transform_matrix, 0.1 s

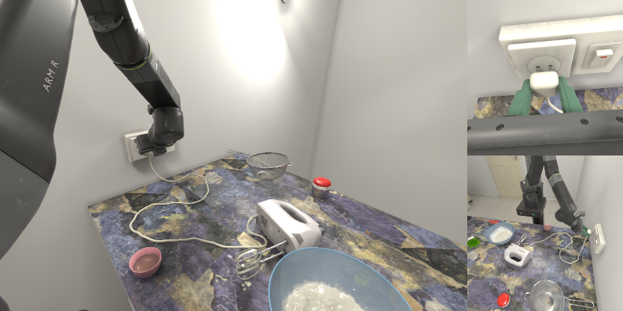R 440 527 172, 0 82 -57, 100 0 0, 35. Camera 192 -178 457, 62 67 -40, 74 -68 1
matrix: -0.001 1.000 0.004 0.440 0.566 -0.003 0.824 0.527 0.824 0.003 -0.566 0.172; gripper: 0.035

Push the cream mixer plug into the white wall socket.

matrix: 0.002 1.000 0.002 0.440 0.562 -0.003 0.827 0.536 0.827 -0.001 -0.562 0.172; gripper: 0.000
